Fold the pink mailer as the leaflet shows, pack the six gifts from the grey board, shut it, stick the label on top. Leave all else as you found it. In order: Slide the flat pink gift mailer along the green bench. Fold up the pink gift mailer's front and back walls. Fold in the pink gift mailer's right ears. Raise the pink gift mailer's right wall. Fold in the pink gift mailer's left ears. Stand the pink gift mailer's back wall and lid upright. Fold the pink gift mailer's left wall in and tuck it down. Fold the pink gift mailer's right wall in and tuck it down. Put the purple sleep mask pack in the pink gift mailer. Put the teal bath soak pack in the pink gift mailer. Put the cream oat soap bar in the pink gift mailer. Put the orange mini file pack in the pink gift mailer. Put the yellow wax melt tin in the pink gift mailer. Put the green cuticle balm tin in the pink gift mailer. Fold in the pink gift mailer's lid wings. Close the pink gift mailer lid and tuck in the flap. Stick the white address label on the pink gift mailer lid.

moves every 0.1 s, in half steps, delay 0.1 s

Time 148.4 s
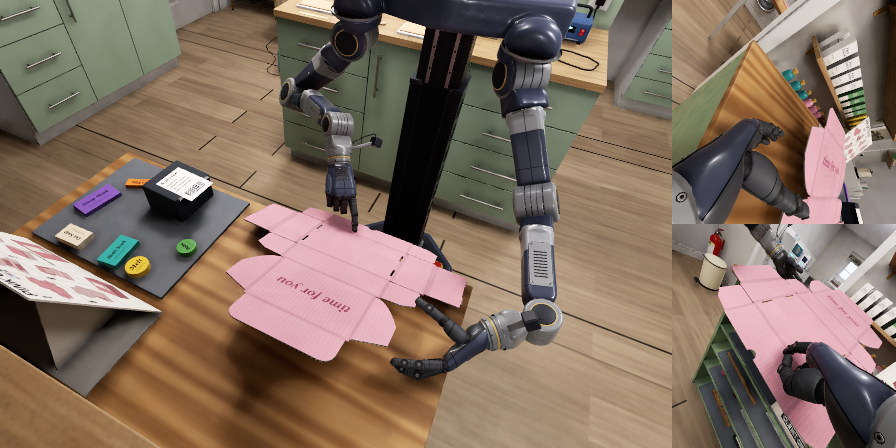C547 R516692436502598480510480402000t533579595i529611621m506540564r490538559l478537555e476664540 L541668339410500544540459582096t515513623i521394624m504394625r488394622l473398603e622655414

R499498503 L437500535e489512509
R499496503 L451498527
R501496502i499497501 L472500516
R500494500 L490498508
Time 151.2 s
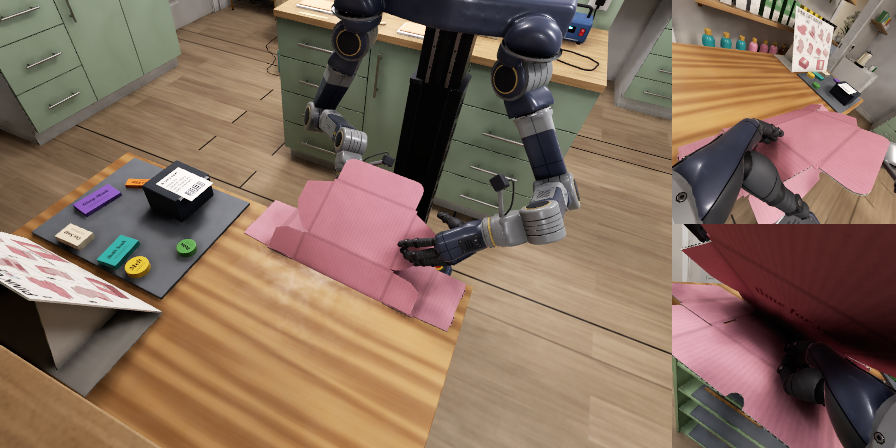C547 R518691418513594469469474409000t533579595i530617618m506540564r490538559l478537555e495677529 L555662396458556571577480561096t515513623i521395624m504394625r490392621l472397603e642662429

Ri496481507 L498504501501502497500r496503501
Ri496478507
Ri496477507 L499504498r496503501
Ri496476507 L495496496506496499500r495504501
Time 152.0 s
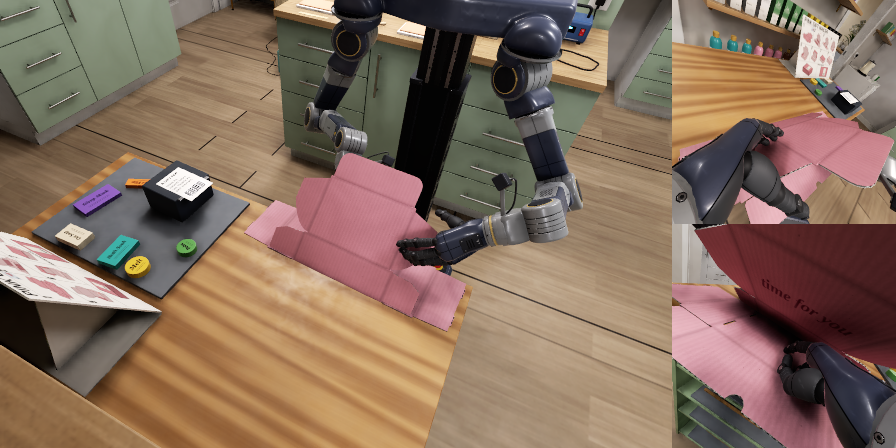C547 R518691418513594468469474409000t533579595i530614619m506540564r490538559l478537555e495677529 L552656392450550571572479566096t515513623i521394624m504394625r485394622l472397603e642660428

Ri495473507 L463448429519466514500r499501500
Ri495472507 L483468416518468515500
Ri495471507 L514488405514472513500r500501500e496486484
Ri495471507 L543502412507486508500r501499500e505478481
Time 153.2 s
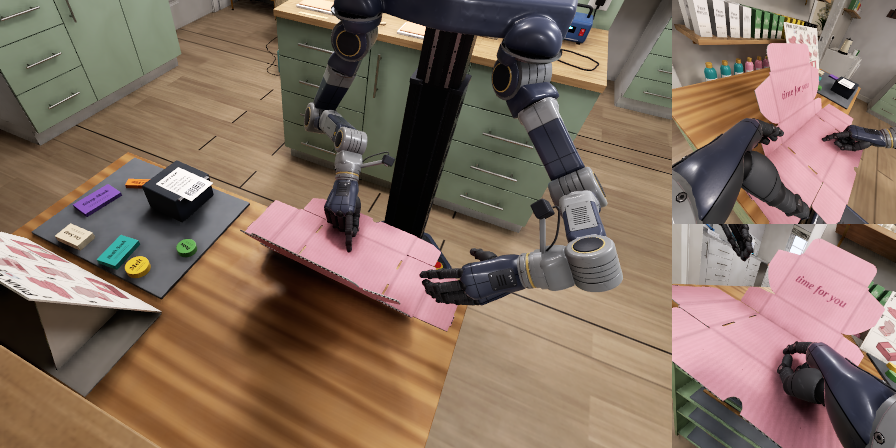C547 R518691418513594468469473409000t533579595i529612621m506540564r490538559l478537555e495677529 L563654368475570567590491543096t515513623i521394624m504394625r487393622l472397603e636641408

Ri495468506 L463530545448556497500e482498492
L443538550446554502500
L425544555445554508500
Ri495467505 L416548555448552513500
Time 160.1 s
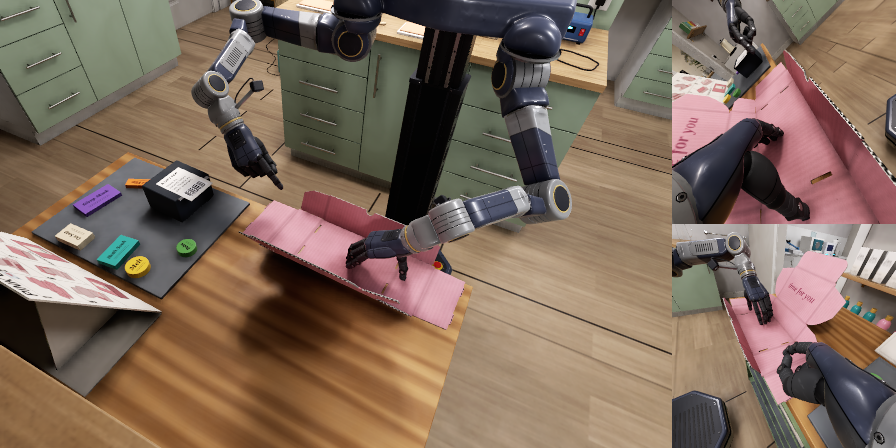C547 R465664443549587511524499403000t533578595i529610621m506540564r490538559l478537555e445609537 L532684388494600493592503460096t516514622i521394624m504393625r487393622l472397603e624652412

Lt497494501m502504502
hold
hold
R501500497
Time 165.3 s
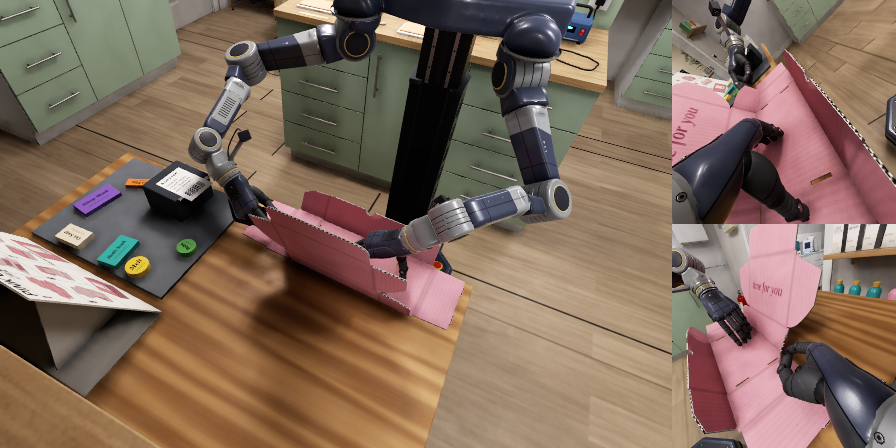C547 R474677418570571508511500401000t533578595i528611621m506540564r490538559l478537555e445627514 L532684388494600493592503460096t515514622i521394624m504393625r487393622l472397603e624652412

R547490478501498502500 Lm503508503
R529488477500496504500
R498480497497490511500
R470470521494484522500
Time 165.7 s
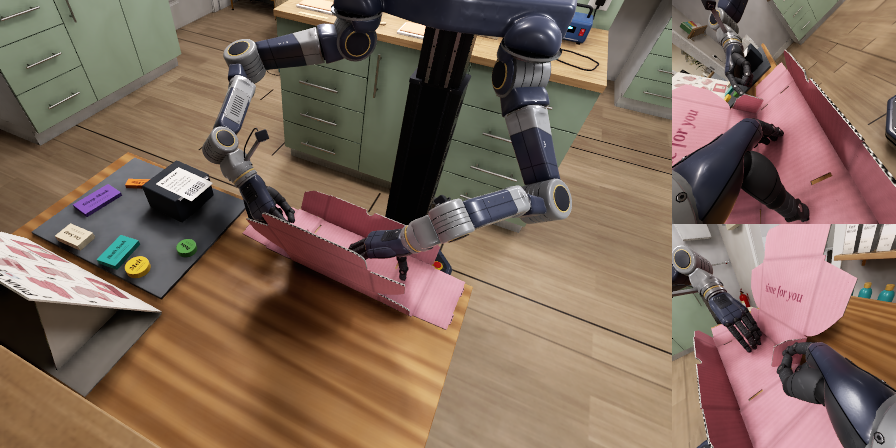C547 R482674415568573509514500401000t533578595i529609622m506540564r490538559l478537555e445625512 L532684388494600493592503460096t515514622i521394624m504393625r487393622l472397603e624652412

R456456545492476534500i501501500e488440527
R459444562488468544500e489428543 Lm502508502
R475448575480466550500i500501500e497436568
R500460587472466552500e508452596
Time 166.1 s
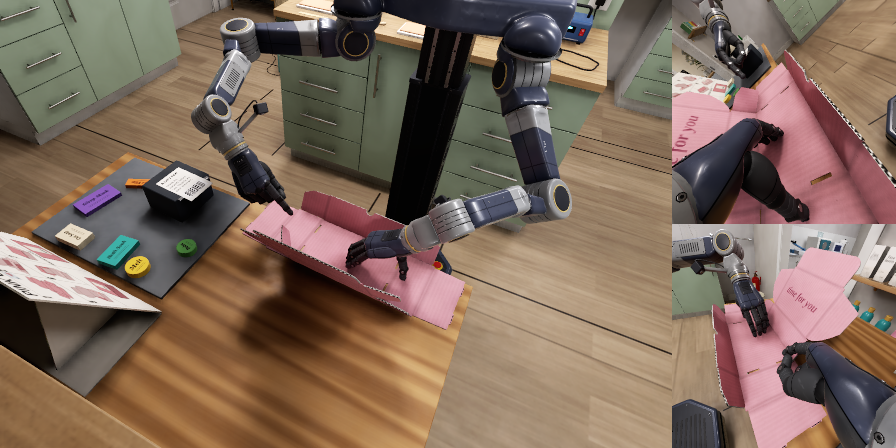C547 R472664426542590513533498406000t533578595i530610622m506540564r490538559l478537555e443614518 L532684388494600493592503460096t515514622i521394624m504393625r487393622l472397603e624652412

R521482596466468553500e523468620
R538500598461470554500e540486633 Le497506504
R545522589462474551500e552508627 Le497506504
R542538571467476543500e556526609
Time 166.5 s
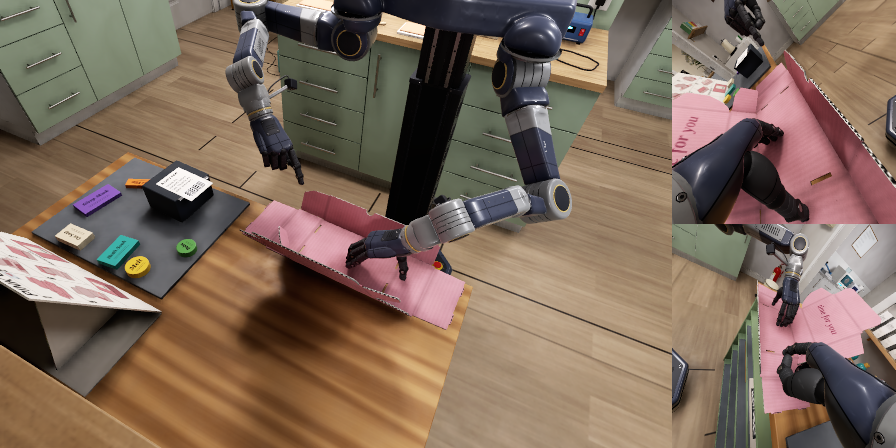C547 R476662447501600491556492418000t533578595i529610622m506540564r490538559l478537555e448606543 L532684388494600493592503460096t515514622i521394624m504394625r487393622l472397603e624652412

R529550536477482529500e538532564 Lm503508502
R514560504487490514500e513534516
R499556478
R488538461 Lt497493501
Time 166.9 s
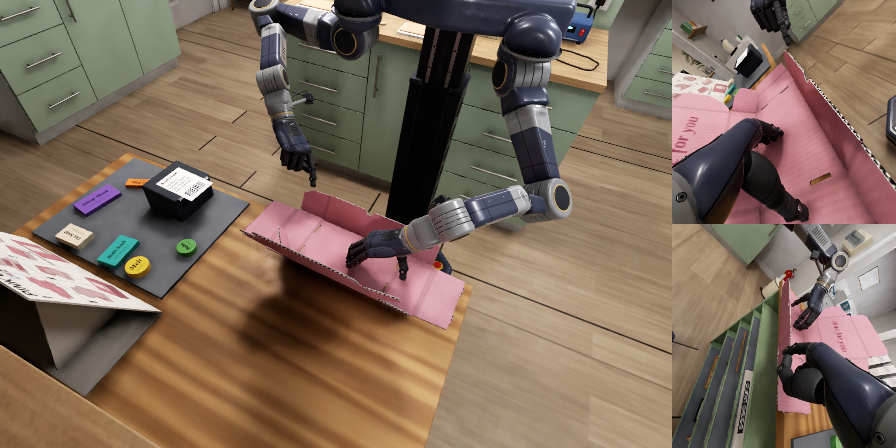C547 R480673453484595475566491426000t533578595i529610622m506540564r490538559l478537555e456613558 L532684389494600493592503460096t514514622i521394624m503393625r487393622l472397603e624652412

R481516449506500494500
R477500442510500490500
R485494433515498482500i499499500e463504413 Lm504508502
R497498429520498478500e465502400
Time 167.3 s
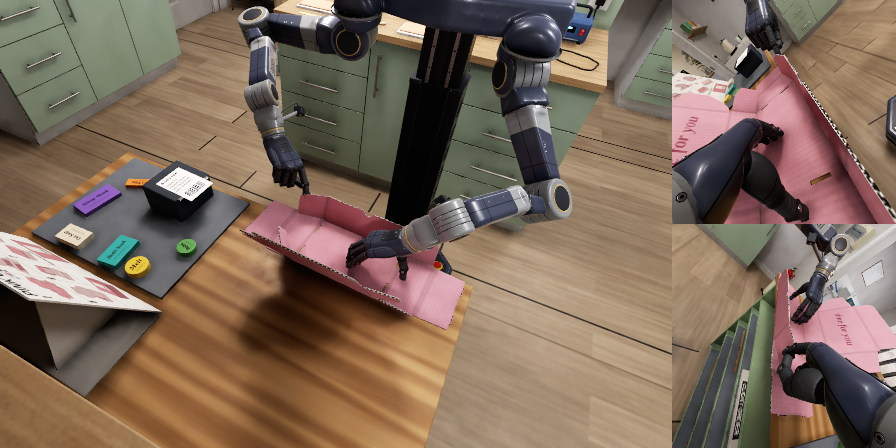C547 R476676442490597480566491426000t533578595i530609622m506540564r490538559l478537555e450617546 L532684388494600493592503460096t515514622i521394624m504393625r487393622l472397603e624652412

R517496436518498479500i499501499e475500409
R535494448515498482500
R542492468510500490500i499503498
R534492488i500504498
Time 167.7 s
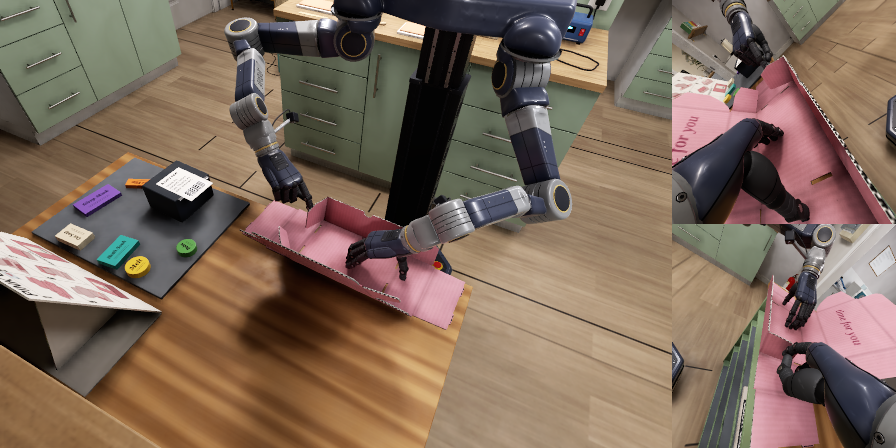C547 R481675430505600493567491426000t533578595i529608622m506540564r490538559l478537555e444617526 L532684388494600493592503460096t515514621i521394624m505393625r487393622l472397603e624652412

R504490511497502499500
R468492534493506499500i500502499e510504559
R444496561482514501500e529520610 Lm502509502
R435500582470522503500i500501500e560542654
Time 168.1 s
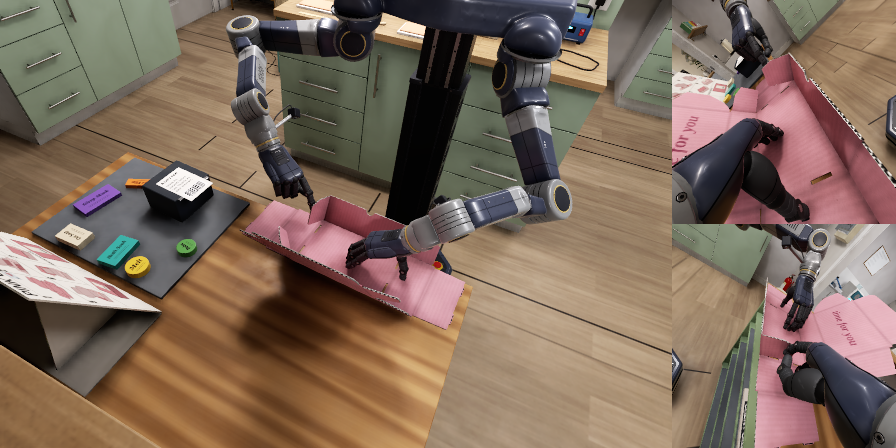C547 R479673434505599489564488424000t533578595i528610620m506540564r490538559l478537555e444617529 L532684388494600493592503460096t515514622i521394624m505393625r487393622l472397603e624652412

R436506595466528505500i501500501e595558667
R442512598466530505500e618552652
R460514577472522504500i500498501e576470600
R473512550483512503500e515388547
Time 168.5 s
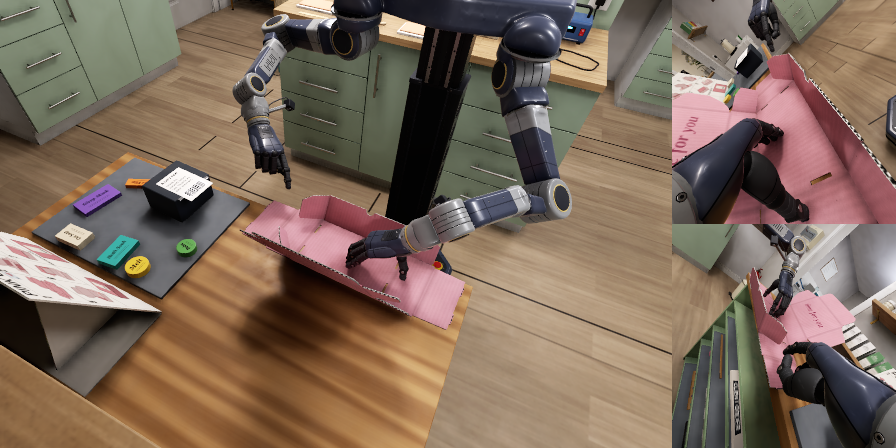C547 R466675453498593463548469418000t533578595i529611621m506540564r490538559l478537555e463627564 L532684388494600493592503460096t515514621i521394624m504393625r487393622l472397603e624652412

R474512531495510503500e491392512
R484508513499506503500e495452498
R497502502e498484501
Re498498497 Lm503509502
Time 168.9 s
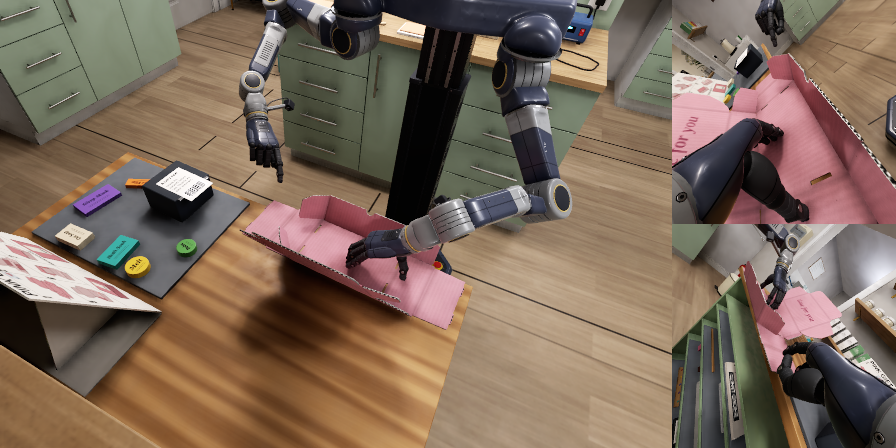C547 R462676459494591459544465417000t533578595i529610621m506540564r490538559l478537555e465609570 L532684388494600493592503460096t515514621i521394624m504393625r487393622l472397603e624652412

hold
hold
hold
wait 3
R497520502498502501500e499504498
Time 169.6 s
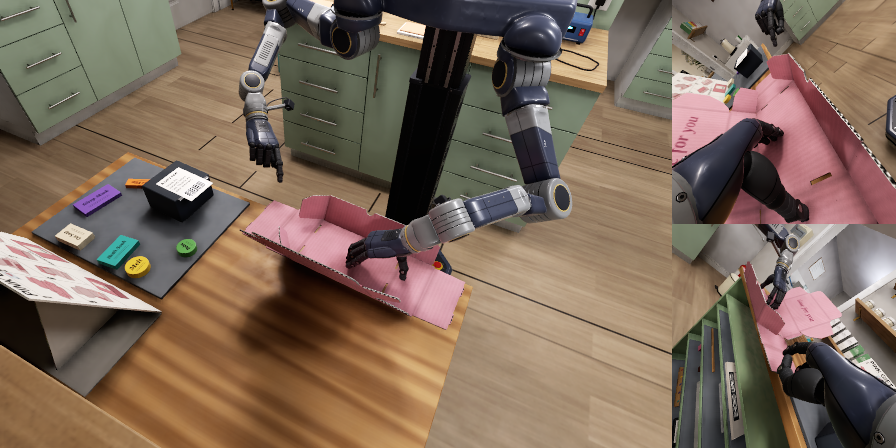C547 R462676459494591459544466417000t533578595i529610621m506540564r490538559l478537555e465609570 L532684388494600493592503460096t515514621i521394624m504393625r487393622l472397603e624652412

R493542504496504500500e500516500 Lt497493501m504509502
R492562502494504501500e501538497
R492576498495504503500e502554495
R494570490e504564491
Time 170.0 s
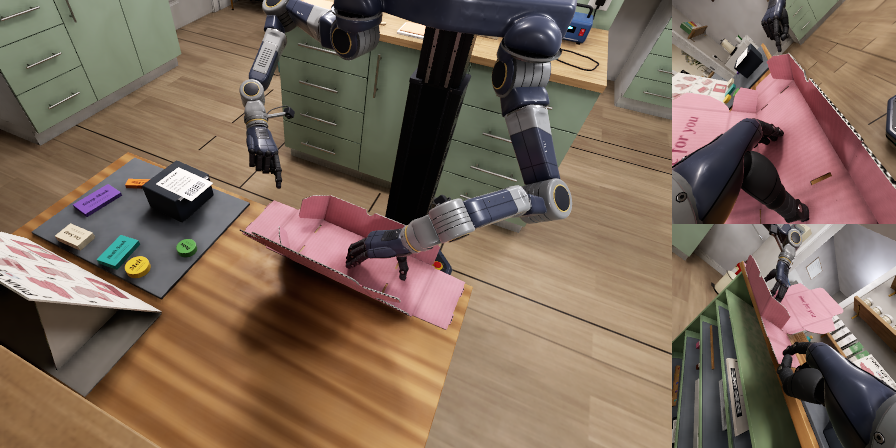C547 R460685460493590457542463417000t533578595i529610621m506540564r490538559l478537555e465613569 L532684388494600493592503460096t515514621i521394624m504393625r487393622l472397603e624652412

R497554483
R496532477500500500500
R495512475e493524483
R497496479e494512490 Lm503510502
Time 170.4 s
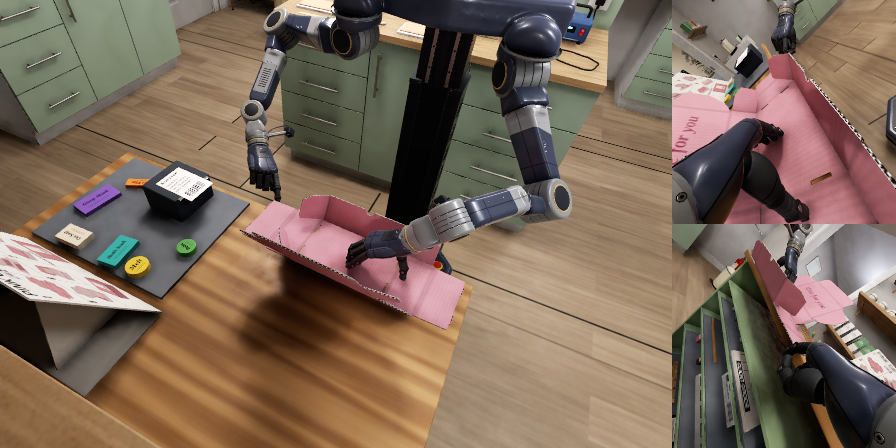C547 R459697457492589455542462417000t533578595i529610621m506540564r490538559l478537555e465625566 L532684388494600493592503460096t515514621i521394624m504393625r487393622l472397603e624652412

R499484487e494498494
R501464490e491476500
R504444491e488454502
R509428488501496497500i500501500e483442498
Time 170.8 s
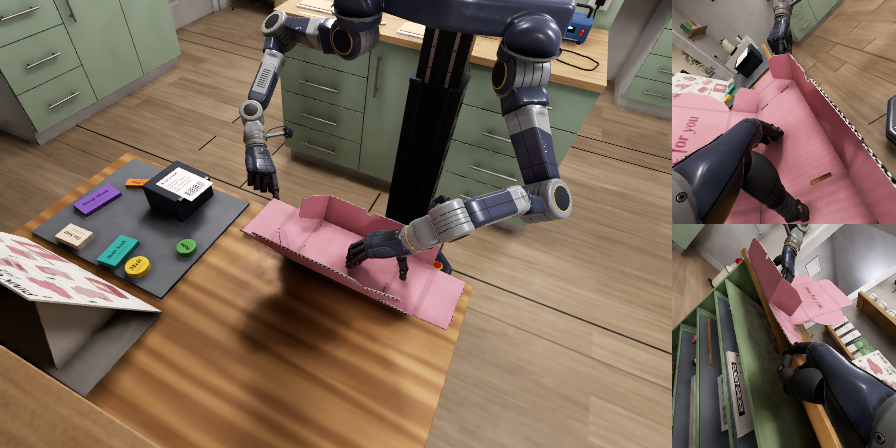C547 R459693454492589455542462417000t533578595i529609622m506540564r490538559l478537555e463624565 L532684388494600493592503460096t515514621i521394624m504393625r487393622l472397603e624652412

R515420482502490495500e481444490
R527424474504484491500i499502499e476452481
R535430464505476488500e471472468
R539444451506470485500e463500450
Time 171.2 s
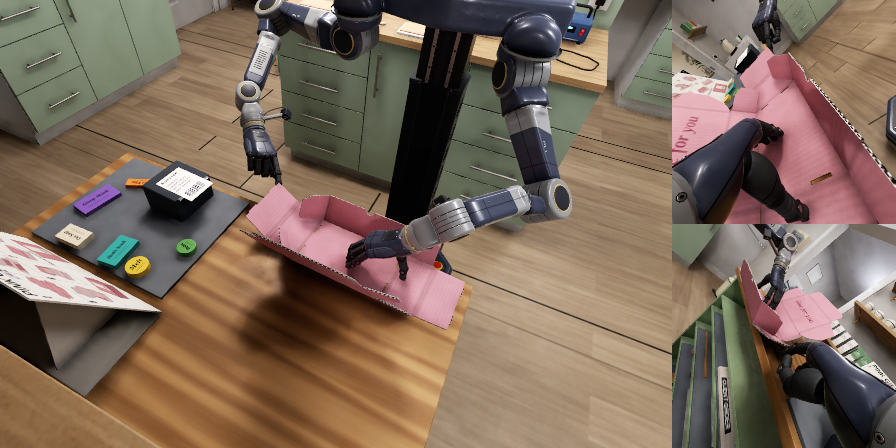C547 R462676451498590456546462420000t533578595i529609622m506540564r490538559l478537555e459612563 L532684388494600493592503460096t515514621i521394624m504393625r487393622l472397603e624652412

R539462439507470484500e457520430
R537484427508470486500i500503499e455536415
R536500421509474491500e456528396
R535514423512480498500
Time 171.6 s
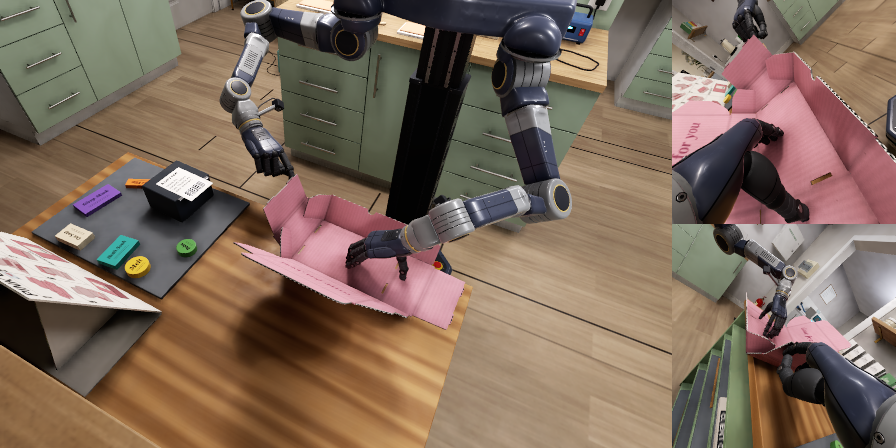C547 R471667438517591463560461430000t533578595i528609622m506540564r490538559l478537555e450615548 L532684388494600493592503460096t515514621i521394624m504394625r487393622l472397603e624652412

R532524430516484505500
R530528442517488509500
R529526457516490512500
R527522467517490514500e492460424
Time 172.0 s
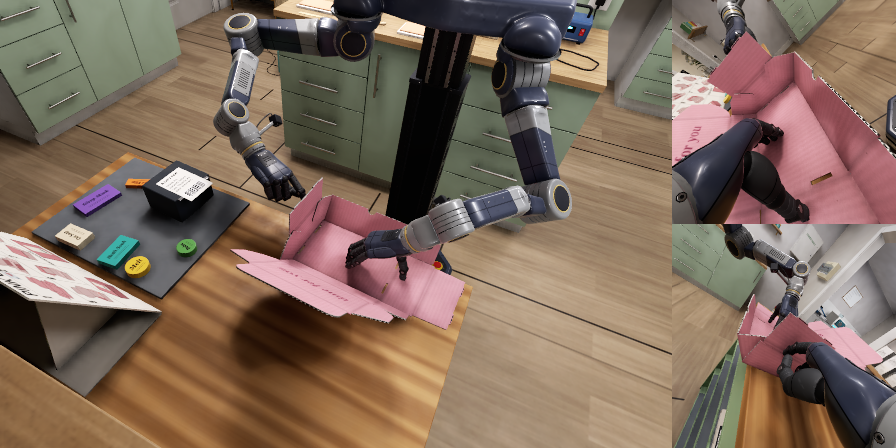C547 R479672424520595476569469435000t533578595i530612620m506540564r490538559l478537555e443614525 L532684388494600493592503460096t515514621i521394624m504394625r487393622l472397603e624652412

R523520471518490515500i498497501e497460429 Lm502510503
R510516481511494512500i497496502e500478459
R491510496504496503500i496494503e501504493
R468514513491498489500i495492504e502544533
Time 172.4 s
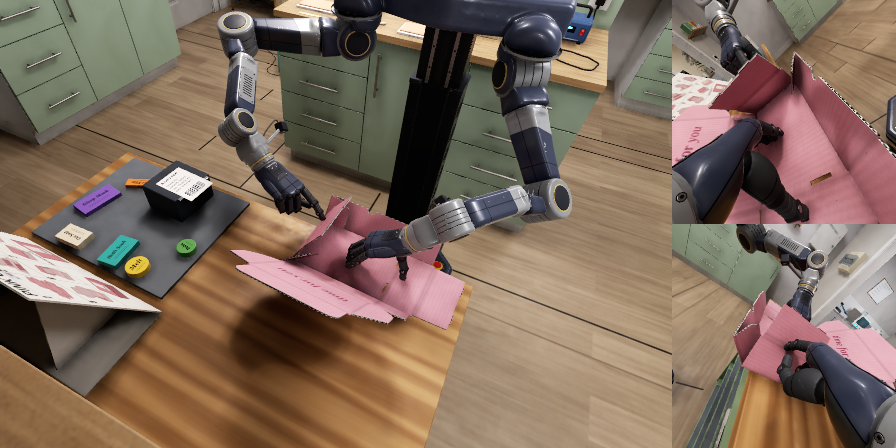C547 R483674419516598487576479439000t533578595i533619617m506540564r490538559l478537555e443609512 L532684388494600493592503460096t515514621i521394624m504394626r487393622l472397603e624652412

R446518526481502478500i495491504e509576561
R429522537482506480500i495488505e517582568 Lm503510502
R424526544489510488500i494486506e521564562
R422522550499512498500i494485507e515526556
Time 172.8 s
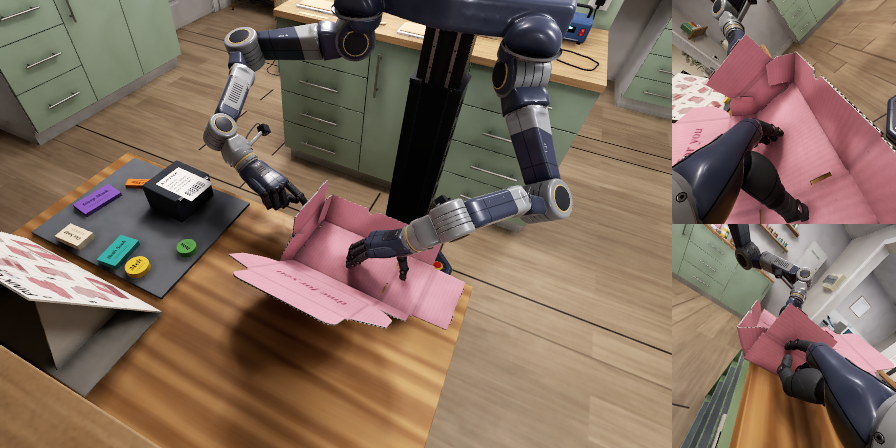C547 R475675424530592476572461443000t533578595i532620616m506540564r490538559l478537555e445623522 L533684388494600493592503460096t515514621i521394624m504393626r487393622l472397603e624652412

R423510554506516506500i495486506e508492555 Lt498494502
R427480563510522510500i501498501e506460568
R438454569514528513500i503503499e509440578
R462428564514534513500i503505498e517418589 Lm503508502
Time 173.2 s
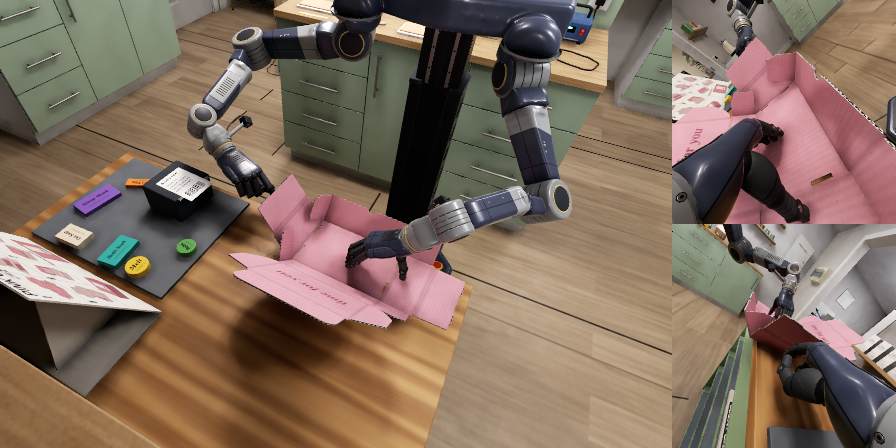C547 R458676436526593474565463434000t533578595i526605623m506540564r490538559l478537555e447624535 L532684388493600493592504460096t515515621i521394624m504395625r487393622l472397603e624652412

R487412555512538509500e526410584
R503424539510532506500e527422565
R508446523506524503500e522440540
R506472510503512501500 Lt497493501m503507501
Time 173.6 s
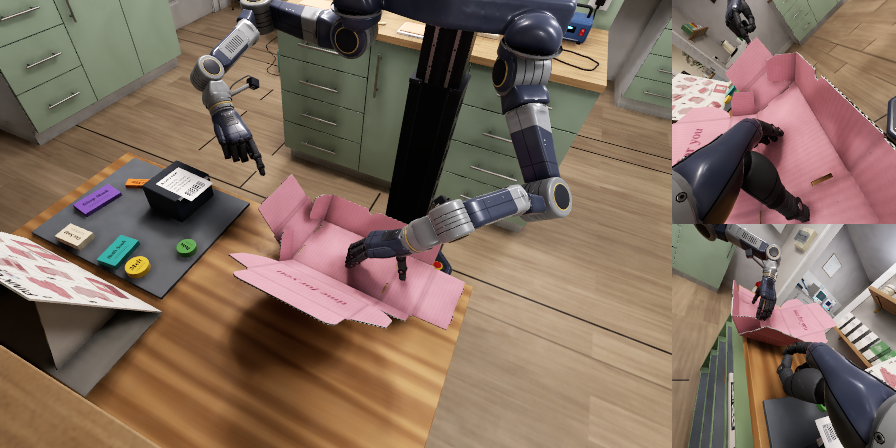C547 R452660448513597478548474416000t533578595i529610621m506540564r490538559l478537555e452606552 L532684388493600493592504460096t515515622i521394624m504395626r487393622l472397603e624651413

hold
hold
hold
Lt497493501
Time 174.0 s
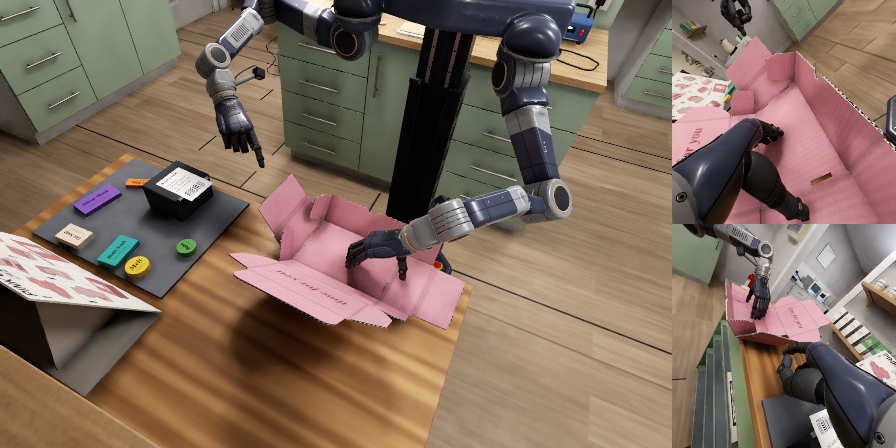C547 R453656450511597478543475413000t533578595i529610621m506540564r490538559l478537555e453602555 L532684388494600493592503460096t515514622i521394624m504394625r487393622l472397603e624652412

hold
R503502496
R502502495 Lm503508503
R502500495
hold
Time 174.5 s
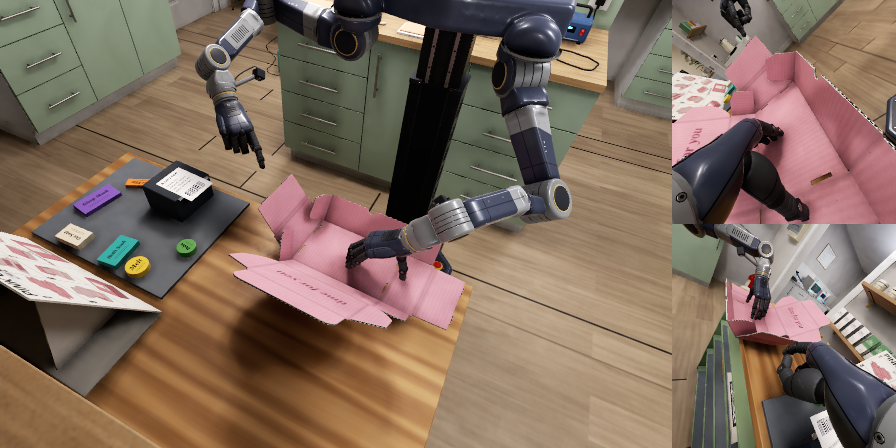C547 R453656449511597478544475413000t533578595i529610621m506540564r490538559l478537555e453602555 L532684388494600493592503460096t515514622i521394624m504393625r487393622l472397603e624652412

hold
hold
Lm502508502
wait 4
Rt500496505i499500501m500500502
Rt498479520i497499502m500498517r500497509l501499503
Rt491446531i494497502m499519548r499501535l501497522
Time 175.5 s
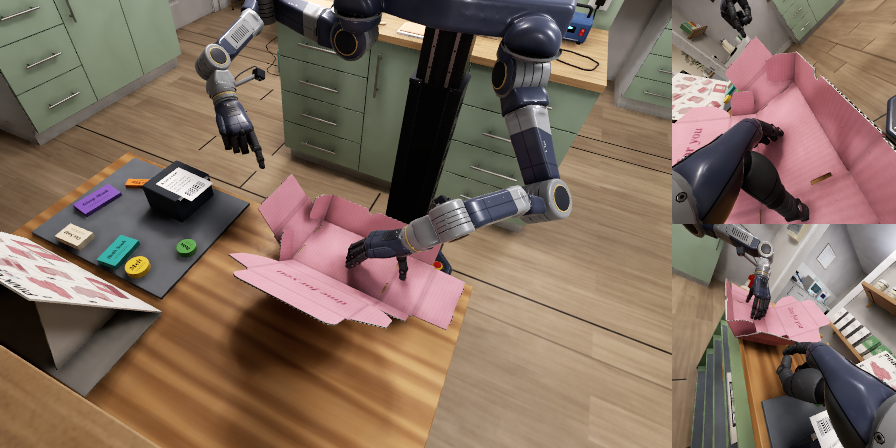C547 R453656449511597478543475413000t533575598i528610622m506540566r490538559l478537555e453602554 L532684388494600493592503460096t515514622i521394624m504394625r487393622l472397603e624652412

Rt487430525i493495502m499549556r496538560l498515547
Rt486437509m499560539r498562551l494554547 Lm503508502
Rt489459497m499542513r499558524l491566524
Rt494480495m500524500r500531502l497546501
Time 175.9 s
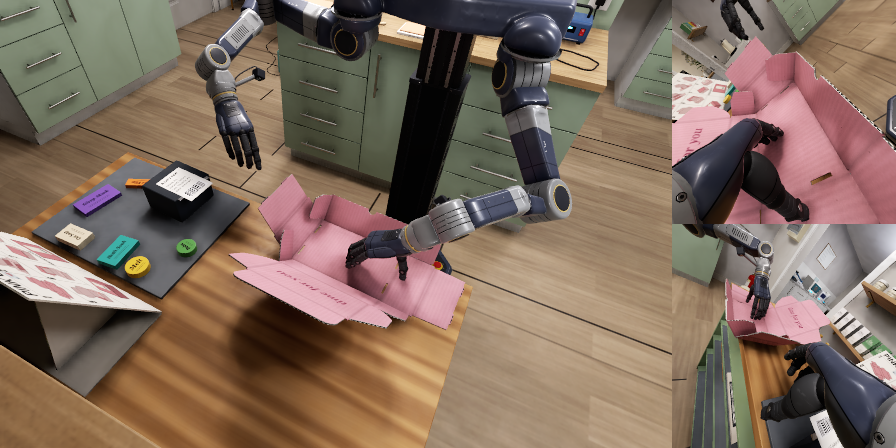C547 R453656449511597478544475413081t519501627i521606624m504590626r487582623l474570610e453602554 L532684388494600493592503460096t515514622i521394624m504394625r487393622l472397603e624652412

Rr500516498l499520493
Rm500507499r500510498l501508496
Rr500506499
Rt500499500e500528504
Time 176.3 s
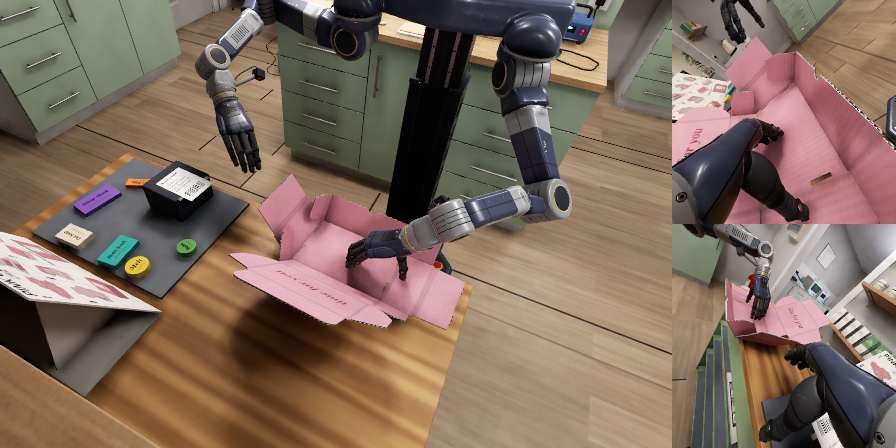C547 R453656449511597478544475413096t515488623i521606624m504606625r488606622l472603603e453602554 L532684388494600493592503460096t515514622i521394624m504394625r487393622l472397603e624652412

Re503560505
Re504578500
Re508582498
Re510578492
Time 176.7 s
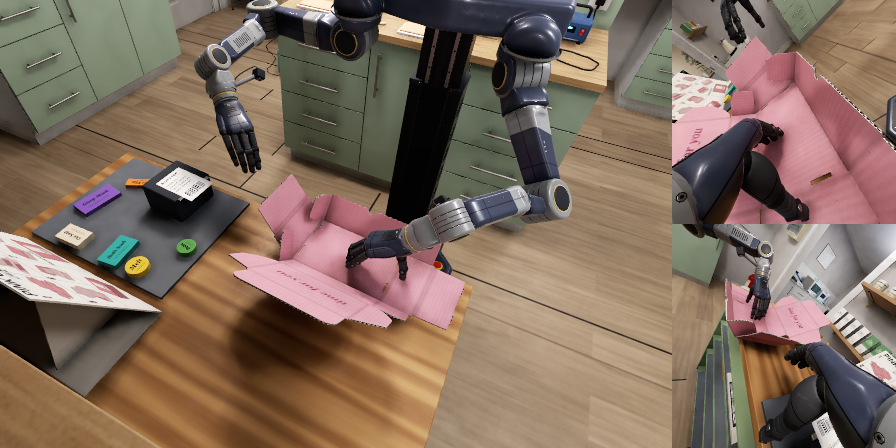C547 R453656449511597478543475413096t515488623i521606624m504607625r488607622l472604602e454613555 L532684388494600493592503460096t515514622i521394624m504394625r487393622l472397603e624652412

Re511580483
Re513580479
R501500497501500502500e515576473
Re517576465
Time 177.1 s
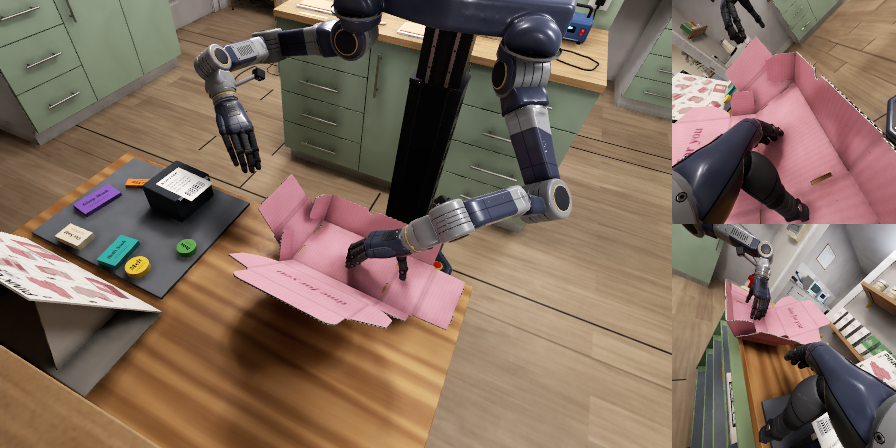C547 R453656449511597478543475413096t515488623i521606624m504607625r488607622l472604602e456631552 L532684388494600493592503460096t515514622i521394624m504394625r487393622l472397603e624652412

Re520572462
Re521566459
Re522562453
Re522558449
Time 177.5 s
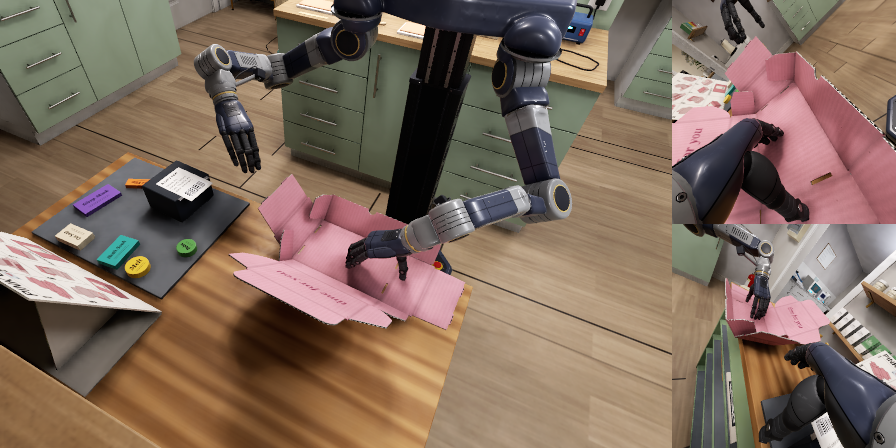C547 R453656449511597478544475413096t515488623i521606624m504607625r488607622l472604602e461647544 L532684388494600493592503460096t515514622i521394624m504394625r487393622l472397603e624652412

Re523552446
Rt500504501i500497501m500497500r500498500l500499501e523546446 Lm502508501
R518498495500504500500t500516501i500485501m500489500r500490500l500493504e525536463
R537496489500510500500t500517501i500484501m500487500r500488500l500492504
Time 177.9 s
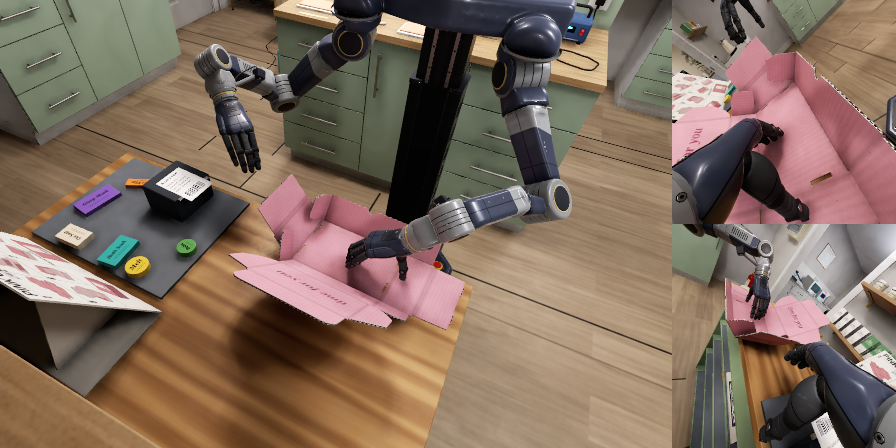C547 R453656449511597478543475413096t515490623i521603625m504605625r488605622l472603603e466659532 L532684388494600493592503460096t515514622i521394624m504394625r487393622l472397603e624652412

R567490481497520499500t500514500i500488500m500487500r500488500l501492504 Lm502508502
R595486473496528500500i500495500m500488500r500488500l501491503
R612482467496532500500t500506500i500494500m500495500r500490500l500492503
R619482466495532498500m500495500r500495500l500493502
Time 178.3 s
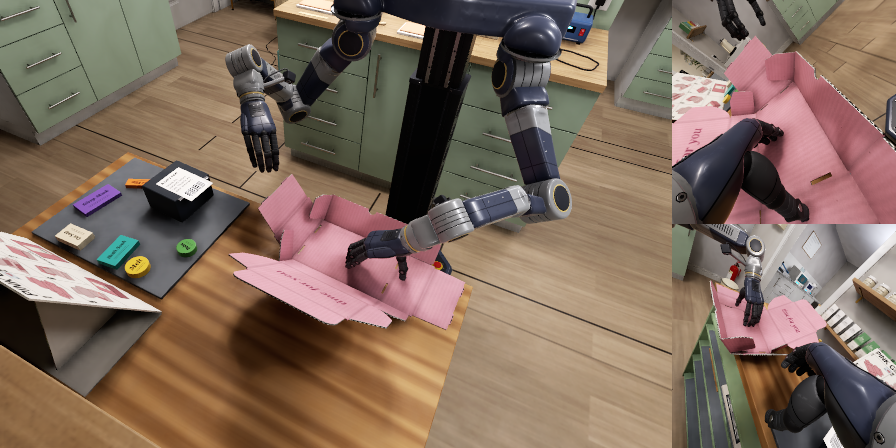C547 R470654445507596474528474408065t515507624i521587625m504587625r488588622l473591608e474666530 L532684388494600493592503460096t515514622i521394624m504394625r487393622l472397603e624652412

R619482466495534498500t500507500i500498500m500499500r500497500 Lm503508503
R617482467493534499500t500501500i500499500r500499500l500499500 Lt498493502
R611490468493534499500m500498500l500499500
R603500468493534499500
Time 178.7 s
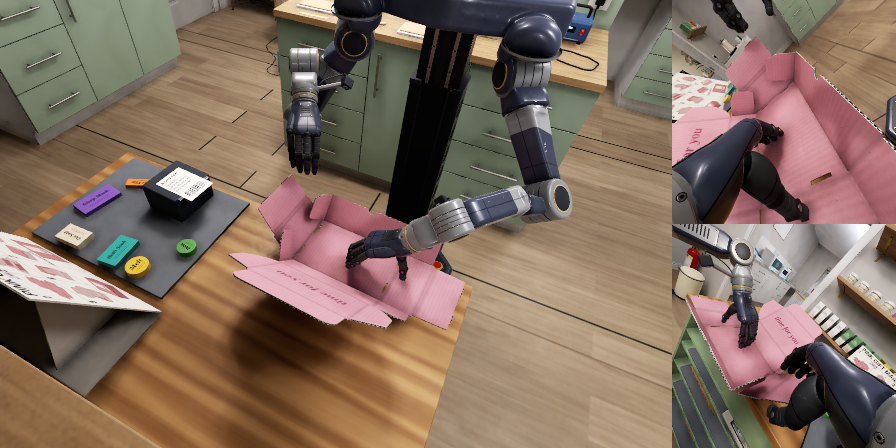C547 R496650438500595469503469405058t515512624i521584625m504586625r488584622l472587610e482672522 L532684388494600493592503460096t515514622i521394624m504394625r487393622l472397603e624652412

R590512468493534499500
R572528469493534499500 Lt498492501
R561540471492534502500e547518474 Lt498493501
R555554467492536502500e548518492
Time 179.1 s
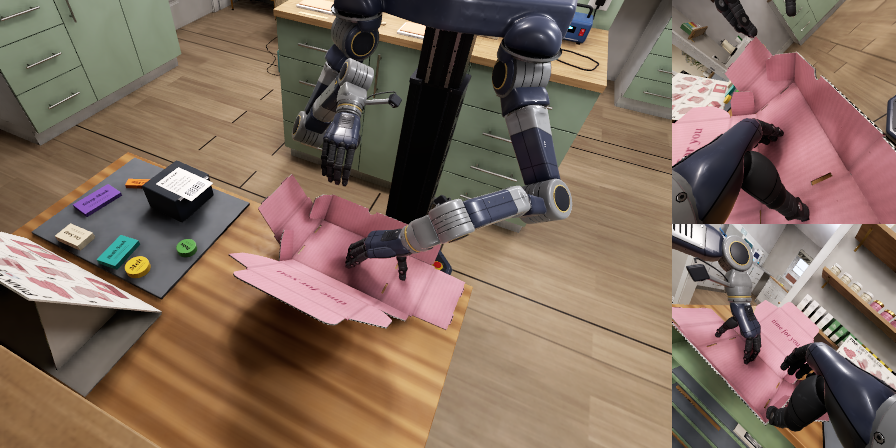C547 R514654431492593465479464409058t515511624i521583625m504584625r488584622l473586610e488675510 L532684388494600493592503460096t515514622i521394624m504394625r487393622l472397603e624652412

R548574462490536503500e551518506
R532578459491530505500e539514513
R510570460495520503500e518508513
R494558460497510499500e503502510
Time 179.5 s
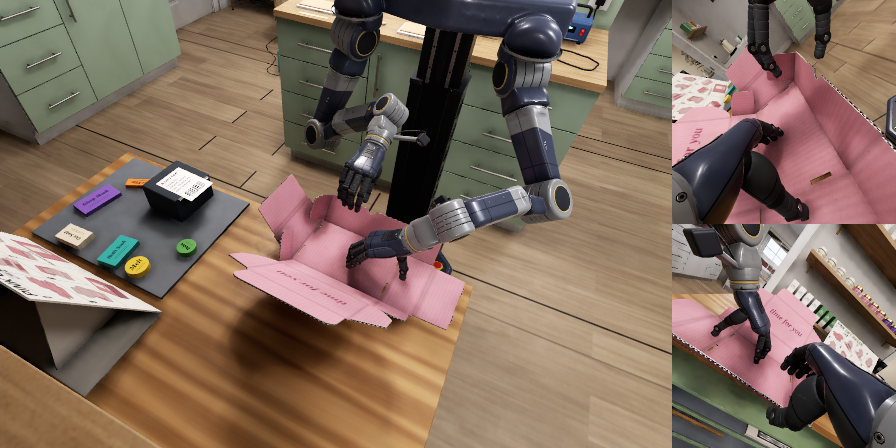C547 R523669423481591463459458419058t515511624i521583625m504584625r488584622l473586610e498679509 L532684388494600493592503460096t515513622i521394624m504393625r487393622l472397603e624652412

R480550461
R479546466
R482542471
R488540479 Lm502509502
